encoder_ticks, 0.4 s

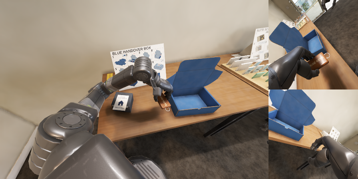R joints 50 70 -43 122 60 -47 23, 497 -242 940, 30 15 -94, 83 44 33, 30, tips 15 24 124, 24 69 125, 7 69 125, -10 40 66, -21 39 60. L joints 51 45 -31 131 62 -94 25, 408 156 944, 0 1 -100, -81 59 0, 49, tips 15 -18 124, 20 -85 129, 4 -80 126, -12 -83 122, -27 -84 109. Torso joints 239. Base. Head 41 42. Camera 100 54 1329, 50 49 -71, 65 -76 -6
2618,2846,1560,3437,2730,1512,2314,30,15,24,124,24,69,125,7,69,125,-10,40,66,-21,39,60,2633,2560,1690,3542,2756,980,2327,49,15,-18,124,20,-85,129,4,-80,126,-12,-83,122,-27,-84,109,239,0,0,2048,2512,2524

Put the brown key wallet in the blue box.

2617,2846,1560,3437,2730,1513,2314,30,16,23,124,24,69,125,7,69,125,-10,40,67,-21,39,60,2746,2367,1563,3345,2666,993,2291,34,15,-32,122,21,-90,128,4,-67,123,-12,-83,122,-27,-85,109,239,0,0,2048,2511,2524
